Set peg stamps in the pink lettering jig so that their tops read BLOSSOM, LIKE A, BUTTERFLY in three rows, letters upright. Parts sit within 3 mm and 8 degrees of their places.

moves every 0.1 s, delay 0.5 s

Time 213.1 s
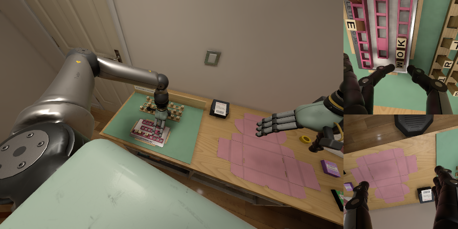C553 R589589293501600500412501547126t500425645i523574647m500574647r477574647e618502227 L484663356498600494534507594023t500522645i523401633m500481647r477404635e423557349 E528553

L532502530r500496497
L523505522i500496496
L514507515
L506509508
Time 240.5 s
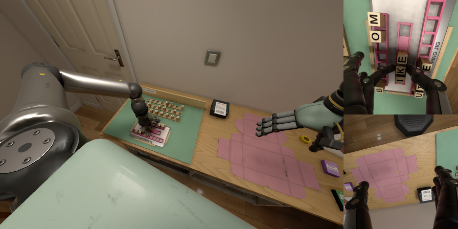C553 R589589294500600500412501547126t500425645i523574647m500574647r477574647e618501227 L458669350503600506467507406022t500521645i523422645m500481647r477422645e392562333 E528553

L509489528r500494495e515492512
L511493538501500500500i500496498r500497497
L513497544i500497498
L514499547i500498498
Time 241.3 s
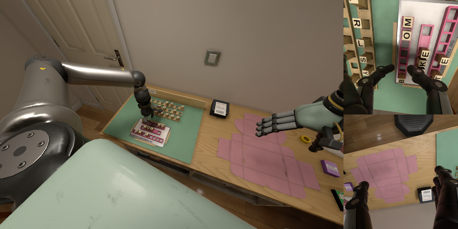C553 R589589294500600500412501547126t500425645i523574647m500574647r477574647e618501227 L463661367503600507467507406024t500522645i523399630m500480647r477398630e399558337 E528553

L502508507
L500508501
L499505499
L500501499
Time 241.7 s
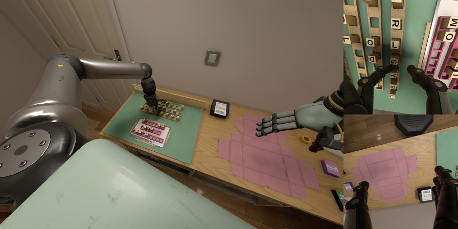C553 R589590293501600500412501547126t500425645i523574647m500574647r477574647e618501226 L467662383503600507467507406024t500522645i523398629m500480647r477398629e407559342 E528553

hold
hold
L500505499500499499500
L500510499t500497500m500502500
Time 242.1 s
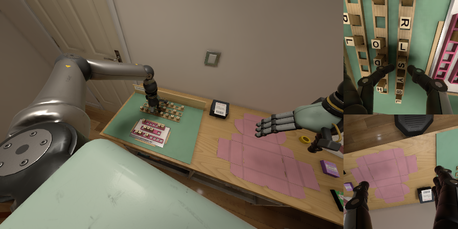C553 R589590293501600500412501547126t500425645i523574647m500574647r477574647e618502227 L468667386503600508466508406024t500522645i523398629m500480647r477398629e411560344 E528553

L500510499t500494500m500505500
L500507499m500505500
L500503499t500494500m500505500
Lt500499500m500501500
Lt500496499i500501501m500506498r500501501
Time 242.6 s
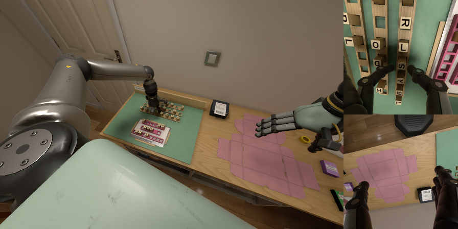C553 R589590293500600500412501547126t500425645i523574647m500574647r477574647e618502227 L468668386503600508467509406024t500522645i523397629m500480647r477398629e411561344 E528553

Lt500493497i500505504m500511495r500503503
L500499499t500491496i500506505m500514494r500506505
L500493499i500506505r500506505
L500485499t500491496i500506505r500506505
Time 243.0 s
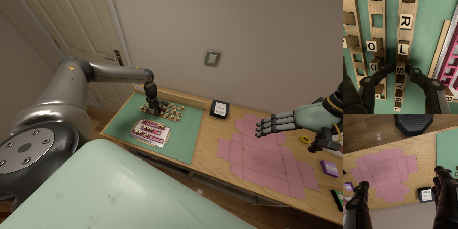C553 R589590293500600500412501547126t500425645i523574647m500574647r477574647e618502227 L468671386504600508467509406015t500517646i523398629m500484647r477398629e412563344 E528553

L500476499i500507505r500506505
L500470497t500491497i500507504r500507505
L500476489i500507504m500513495r500507504
L502484479i500507504r500507504
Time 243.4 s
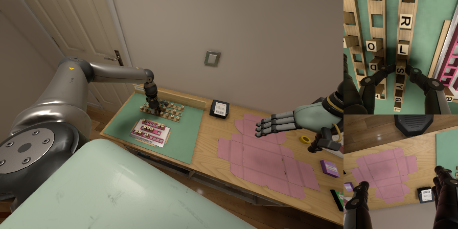C553 R589590293500600500412501547126t500425645i523574647m500574647r477574647e618502227 L468671386504600508467509406013t500516645i523402633m500485646r477402633e411562344 E528553

L503490467499500501500i500507504r500507504
L503493457i500507504r500507504e491495496
L503496455499500501500i500506503r500506503
L503499457
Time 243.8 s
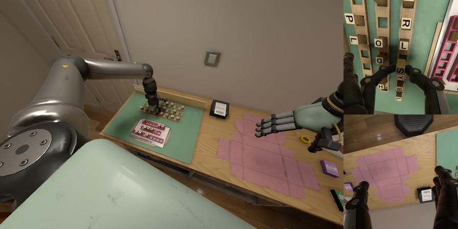C553 R589590293500600500412501547126t500425645i523574647m500574647r477574647e618502227 L468662386504600508467509406013t500516645i523409638m500485646r477408638e409559343 E528553

L502503468499500500500i500503501r500503501
L501505479
L501503489499500500500
hold
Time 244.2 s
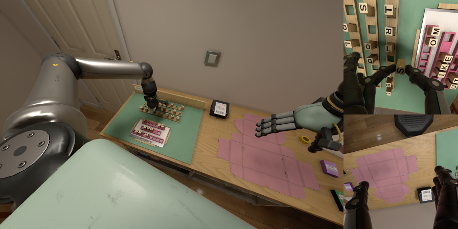C553 R589590293500600499412501547126t500425645i523574647m500574647r477574647e618502227 L469657373503600508467508406013t500516645i523417643m500485646r477417643e405557341 E528553

L500500499
hold
L500501499
L500509498
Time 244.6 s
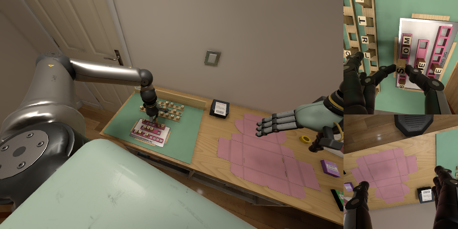C553 R589589294500600500412501547126t500425645i523574647m500574647r477574647e618501227 L470658358503600507467507406013t500516645i523422645m500485646r477422645e402557340 E528553

L500517497501500500500
L500521498
L500519499t500493498m500510497r500501500
L500513499t500498499m500503499r500501500
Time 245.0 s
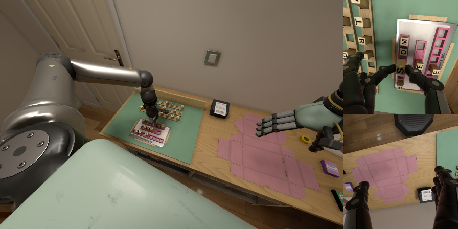C553 R589589293500600500412501547126t500425645i523574647m500574647r477574647e618501227 L470658358503600506467507406013t500516645i523422645m500485646r477422645e402558340 E528553

L500507499t500501500m500499500r500499500
L500503499r500499500
Lt500501500
Lt500501500m500499500
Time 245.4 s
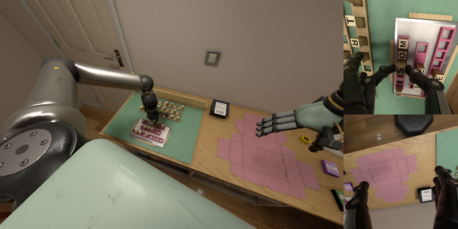C553 R589589294500600500412501547126t500425645i523574647m500574647r477574647e618501227 L470665358503600507467507406013t500516645i523422645m500485646r477422645e404560340 E528553

Lt500504500i500498499m500497500r500499499
Lt500504500m500496500
Li500493497m500498500r500493497
L500498499i500488494r500485492
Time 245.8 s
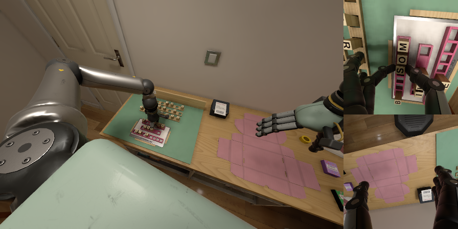C553 R589589293500600500412501547126t500425645i523574647m500574647r477574647e618501227 L470669358503600507467507406016t500517645i523422645m500483647r477421645e404562341 E528553

L500491499i500486492r500484490
L501484500i500487491r500487491
L506482506i500488491r500490492e503491503
L512484514e511492507
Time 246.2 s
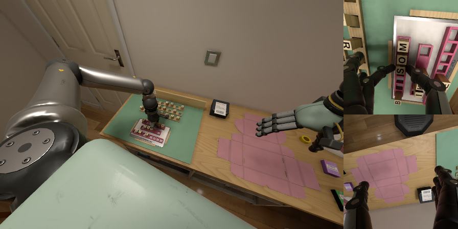C553 R589589293500600500412501547126t500425645i523574647m500574647r477574647e618501227 L470669358503600507467507406021t500520645i523421644m500481647r477421644e404562341 E528553

L521489524501500500500i500495496r500496497e522494512
L527494531i500497498r500498498e531496515
L529498533
L526501530
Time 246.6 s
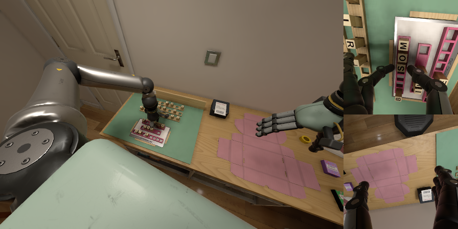C553 R589590293501600500412501547126t500425645i523574647m500574647r477574647e618501227 L471665358503600507467508406024t500522645i523405635m500480647r477403634e404560341 E528553

L519505522r500498498
L512507513r500498498
L505508506
L501508501
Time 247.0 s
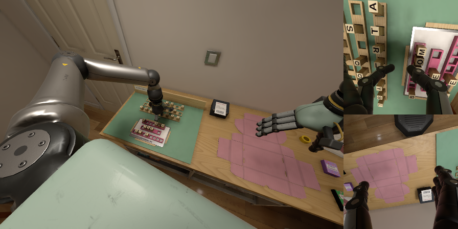C553 R589589294500600500412501547126t500425645i523574647m500574647r477574647e618501227 L480661370503600508467508406024t500522645i523398629m500480647r477398630e416558346 E528553

L500505499r500495496
L500501499
L500499499500501500500r500496496
L499499499r500497497
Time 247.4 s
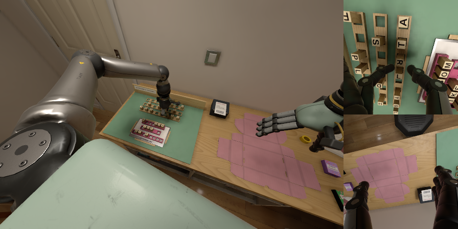C553 R589589293500600500412501547126t500425645i523574647m500574647r477574647e618501226 L487663378503600507467508406024t500522645i523397629m500480647r477402633e423559349 E528553

Lr500497497
hold
hold
L500505499500499499500
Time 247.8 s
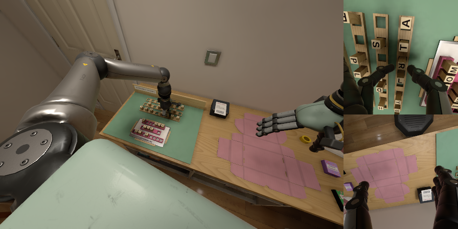C553 R589589293500600500412501547126t500425645i523574647m500574647r477574647e618501226 L488666379503600508467508406024t500522645i523397629m500480647r477400631e424561349 E528553

L500511499t500497500m500502500r500497497
L499510499t500494500m500505500
L500506499m500505500
L500503499t500494500m500505500r500497497
Lt500499500m500501500
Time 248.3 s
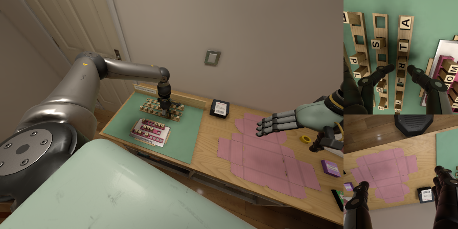C553 R589589293500600500412501547126t500425645i523574647m500574647r477574647e618501226 L488666379503600508466508406024t500522645i523397629m500480647r477400632e424561349 E528553

Lt500496498i500501501m500506498r500498498
Lt500493497i500503503m500511496r500501500
L500499499t500491496i500507506m500514494r500504503
L500493499i500507506r500505504
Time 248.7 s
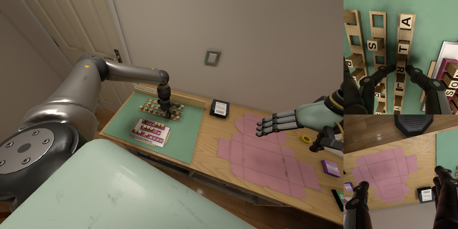C553 R589589293500600500412501547126t500425645i523574647m500574647r477574647e618501226 L488670379504600507467508406016t500518645i523397629m500484647r477400632e425563349 E528553

L500485499t500491497i500507506m500514495r500504503e501492501
L499476499i500507505r500502502e497487500
L499471498500501500500i500506504r500502501e495485499
L497476495500508500500
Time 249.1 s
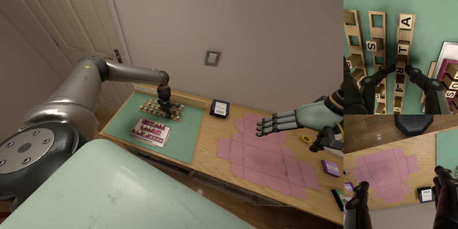C553 R589589293500600500412501547126t500425645i523574647m500574647r477574647e618501226 L488670379504600507467508406013t500516645i523399631m500485647r477404635e425563349 E528553

L496484491500517500500i500505503r500502501
L491490486500528501500i500505503r500504503
L489492481500538501500i500505503r500505503
L487493478500545501500i500504502r500503502e483492494
